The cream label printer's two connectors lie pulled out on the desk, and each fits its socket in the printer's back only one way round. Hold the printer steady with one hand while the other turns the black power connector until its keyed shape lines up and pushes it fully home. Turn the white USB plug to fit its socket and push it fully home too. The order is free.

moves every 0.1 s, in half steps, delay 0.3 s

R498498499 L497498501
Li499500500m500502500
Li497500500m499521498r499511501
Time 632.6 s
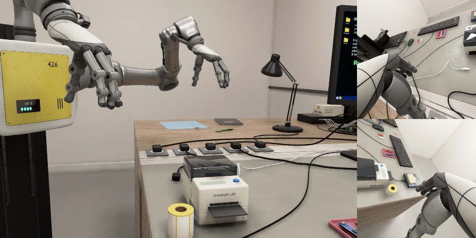C509 R460510382500600500583500444104t509490633i525612635m507613635r489613631e379476335 L528506504500600500417500556104t509510633i525388635m506387635r489387631e486503591

R496500500 Li494500500m499547484r499545493
Li493500500m500557458r500563468
Lm501539455r501551444
Lm501515469r502522452
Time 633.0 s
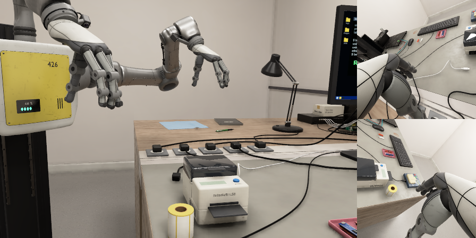C509 R460510382500600500583500444104t509490633i525612635m507613635r489613631e379476335 L528507504500600500417500556099t509510633i523388635m506403634r488395632e486503591

Lm501504488
Lm500501493r500500492
hold
Rt500498500i500503499m500501500 Lr500500499
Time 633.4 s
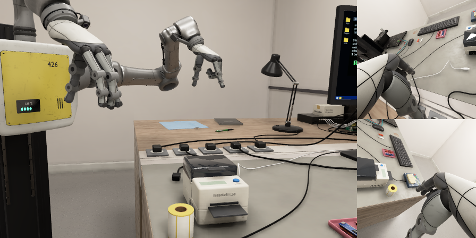C509 R460510382500600500583500444104t509490633i525612635m507613635r489613631e379476335 L528507504500600500417500556073t509510633i517389635m506452586r489457576e486503591

Rt499491496i500512494m500507496r500503499
Rt498481491i500524486m500513492r500512493
Rt498476485i500523482m500520485r500522485
Rt498481487i500519482m500519484r500522483
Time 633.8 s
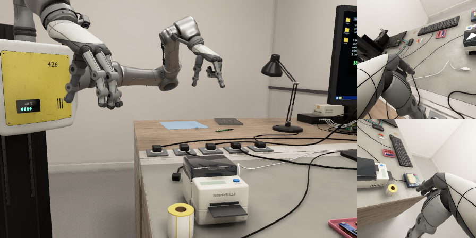C509 R460510382500600500583500444104t509488632i525614634m507613635r489613631e379476335 L528507504500600500417500556073t509510633i517389635m506453581r489457571e486503591

Rt499490491i500509487r500518484
Rt500496496m500509492r500509491
hold
hold
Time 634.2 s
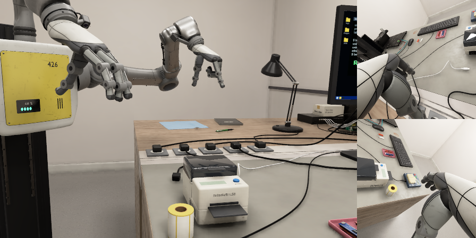C509 R460510382500600500583500444104t506463617i525639616m507636618r489637615e379476335 L528507504500600500417500556073t509510633i517389635m506453581r489457572e486503591

hold
hold
Re501498498 Le500498500
Re501494498 Le498496499
R497500501e501492498 L496498498e497494501
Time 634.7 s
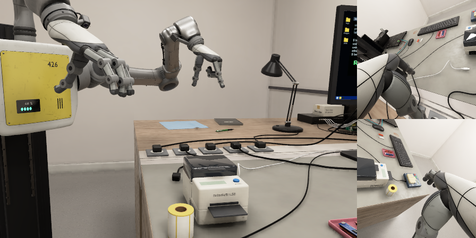C509 R460510382500600500583500444104t506461615i525642612m507642613r488643609e379476335 L528507504500600500417500556073t509510633i517389635m506453581r489457572e486503591

Re499492497 Le497494501
Re499488497 L496500500e495494502
Re499486497 Le493492501
Re499486497 Le492490503
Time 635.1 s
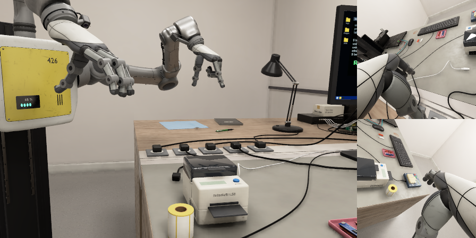C509 R460510382500600500582500443104t506461615i525642612m507642612r488643609e379475334 L528507504500600500417500556073t509510633i517389635m506453581r489457572e485502592

Re499486497 L498500499e493490501
Re499484497 Le493488501
Re499484497 Le491488500
R496500498e499482497 Le490488502
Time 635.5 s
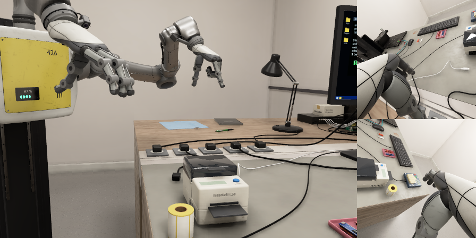C509 R460510382500600500582500443104t506461615i525642612m507642612r488643609e379472334 L528507504500600500417500556073t509510633i517389635m506453581r489457572e484501592

Re499482497 Le490486502
Re499484497 Le490486502
Re499484497 Le490486502
Re498484499 Le489488499
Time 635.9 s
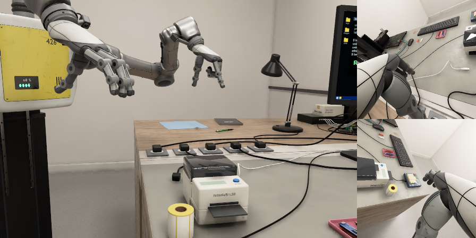C509 R460510382500600500583500444104t506461615i525642612m507642612r488643609e379468333 L528507504500600500417500556073t509510633i517389635m506453581r489457572e482498593

Re500482500 Le488486501
Re500482500 L496498500e488486501
Re500484500 Le489486499
R497498501e500484500 Le489486499
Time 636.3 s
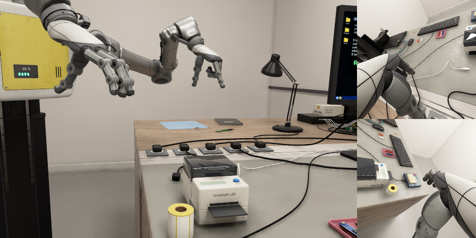C509 R460510382500600500583500444104t506461615i525642612m507642612r488643609e378464333 L528507504499600500417500556073t509510633i517389635m506453581r489457572e479495594

Re500484500 Le489484499
Re500486500 Le489484499
Re497486501 L497496501e488486497
Re497486501 Le490488498
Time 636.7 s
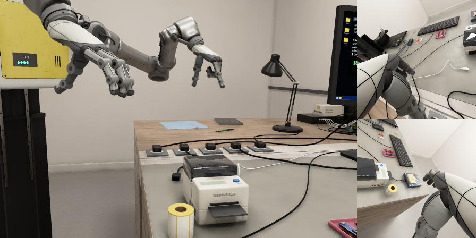C509 R460510382500600500582500443104t506461615i525642612m507642612r488643609e378460333 L528507504499600500417500556073t509510633i517389635m506453581r489457572e476492594

R496496498e497490501 Le493490497
Re498494499
hold
R497498501e502498501 Le501496498
